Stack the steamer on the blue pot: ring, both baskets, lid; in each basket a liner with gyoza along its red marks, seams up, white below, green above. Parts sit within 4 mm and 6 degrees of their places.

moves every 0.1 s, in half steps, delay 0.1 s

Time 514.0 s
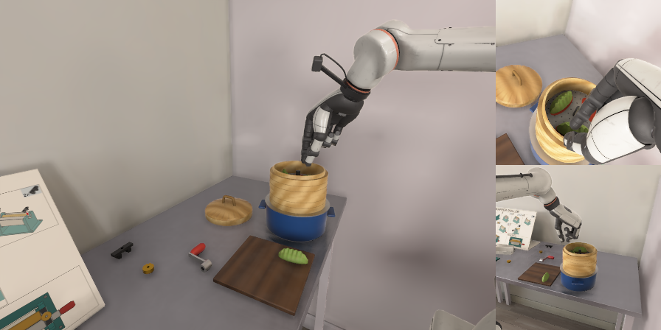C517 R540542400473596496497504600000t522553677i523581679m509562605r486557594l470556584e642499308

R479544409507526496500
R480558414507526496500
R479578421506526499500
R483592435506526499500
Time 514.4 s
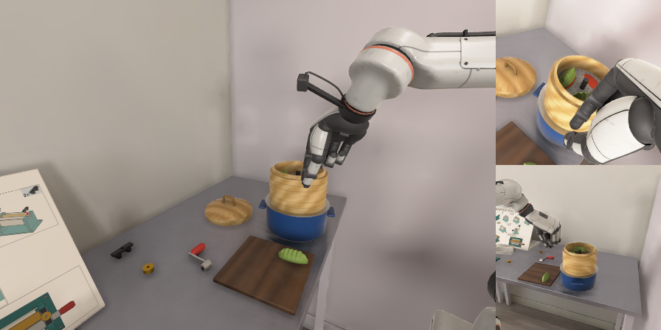C517 R535552382476597508517496598000t522553677i523581679m509562605r486557594l469555585e650500315

R488600454506526499500
R491606466506526499500
R496602479506524501500
R499600487506524501500
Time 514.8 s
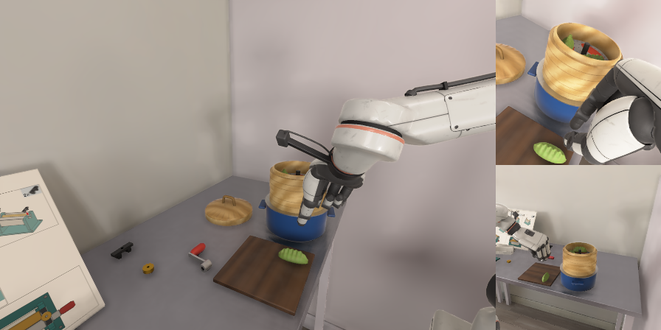C517 R533573373478596519537490592000t522553677i523581679m509562605r486557594l469555585e643498322

R501574494504518500500
R501546497503510501500
R502522499
R503508501500502500500
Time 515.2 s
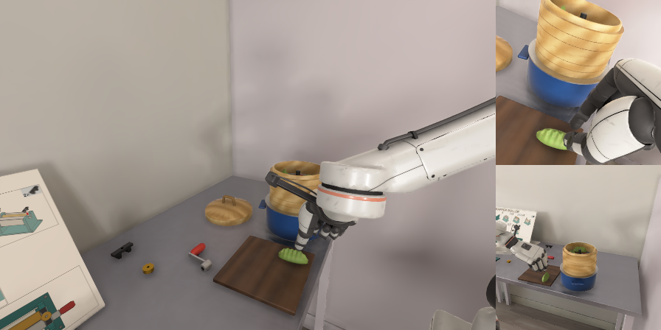C517 R533587372480594526547486587000t522553677i523581679m509562605r486557594l469555585e632496323

R501500502
hold
Rt500499500
R499502506t500495500i500504500
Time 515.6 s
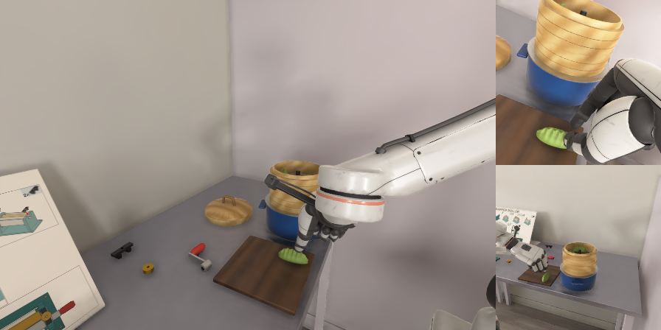C517 R533587372480594526548486587000t522553677i523581679m509562605r486557594l469555585e631496323

R496508512
R489520521497500499500
R486530527
R488532522
